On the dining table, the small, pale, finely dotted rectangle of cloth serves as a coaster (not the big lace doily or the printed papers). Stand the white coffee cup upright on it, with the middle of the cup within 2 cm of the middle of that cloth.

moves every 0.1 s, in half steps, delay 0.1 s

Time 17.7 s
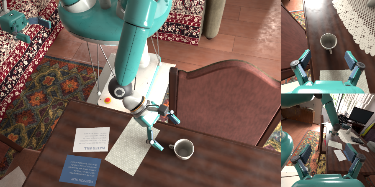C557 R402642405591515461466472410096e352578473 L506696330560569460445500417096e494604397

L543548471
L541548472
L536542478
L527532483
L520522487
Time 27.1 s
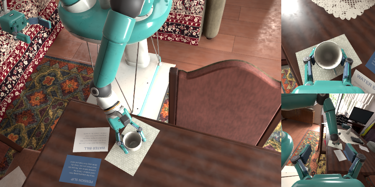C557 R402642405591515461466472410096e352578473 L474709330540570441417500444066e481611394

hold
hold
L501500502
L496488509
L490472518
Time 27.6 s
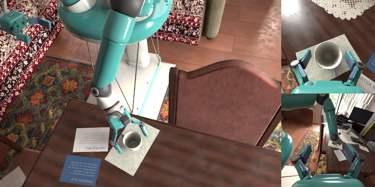C557 R402642405591515461466472410096e352578473 L474709330540570441417500444095e481611394

L481450530
L477430538
L477420538
L477420535
L484434527
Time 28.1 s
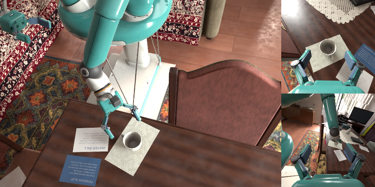C557 R402642405591515461466472410096e352578473 L468692339540569440417500444095e479598401

L490454518
L496478509
hold
L500502500
hold
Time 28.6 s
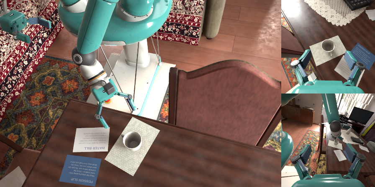C557 R402642405591515461466472410096e352578473 L466683342540570441417500444095e480589407

hold
hold
hold
hold
hold
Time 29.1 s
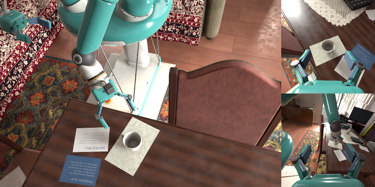C557 R402642405591515461466472410096e352578473 L466683342540570441417500444095e480590407

hold
hold
hold
hold
hold
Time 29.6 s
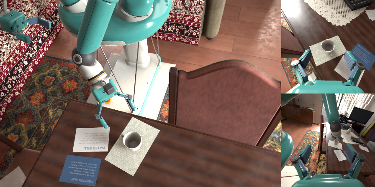C557 R402642405591515461466472410096e352578473 L466683342540570441417500444095e480590407

done
